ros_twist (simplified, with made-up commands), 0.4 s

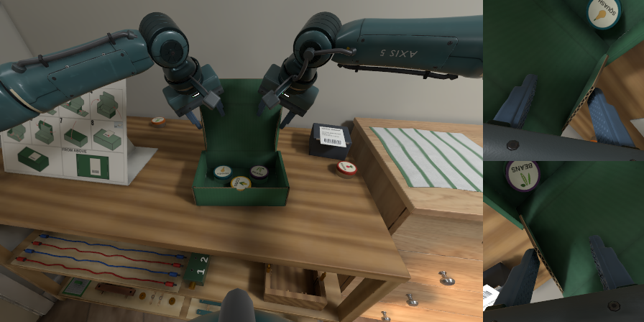R 573 -87 197, 47 20 -86, 33 86 38, 55. L 576 72 196, 47 -20 -86, -32 87 -38, 56. Base. Head -1 39. Camera 115 -2 422, 78 -1 -62, -2 -100 0

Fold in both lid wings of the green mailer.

right_twist: {linear: {x: -0.001, y: -0.055, z: 0.053}, angular: {x: -0.29, y: 0.14, z: 0.86}}
right_gripper: {position: 0.097}
left_twist: {linear: {x: -0.001, y: 0.054, z: 0.053}, angular: {x: 0.30, y: 0.15, z: -0.87}}
left_gripper: {position: 0.097}
cmd_vel: {linear: {x: 0.000, y: 0.000}, angular: {z: 0.000}}
head: {pan: 0.00, tilt: 0.00}
